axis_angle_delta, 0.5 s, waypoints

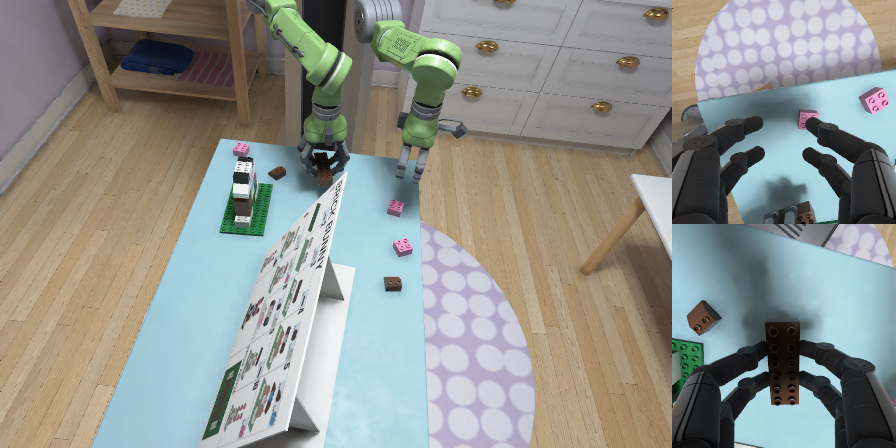R 383 237 780, 0 0 -100, -59 81 0, 25, tips 19 -20 145, 18 20 145, -18 20 146, -18 -20 145. L 332 431 824, 0 0 -100, 98 18 0, 43, tips 18 29 147, 18 -29 147, -18 -29 146, -18 29 146. Base. Camera 1115 583 1498, -61 -25 -75, -45 89 7

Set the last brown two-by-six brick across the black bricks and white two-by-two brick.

right position: 5.9 -4.0 8.9; rotation: -0.08 0.00 -1.00 4.9; gripper: 1.0; thumb: 0.0 3.1 -1.7; index: 0.0 -4.4 -2.8; middle: 0.0 -4.4 -2.8; ring: 0.0 4.4 -2.7
left position: 0.0 0.0 0.0; rotation: 0.97 -0.22 -0.06 0.1; gripper: 4.3; thumb: 0.0 0.0 0.0; middle: 0.0 0.0 0.0; ring: 0.0 0.0 0.0
base: 0.0 0.0 0.0
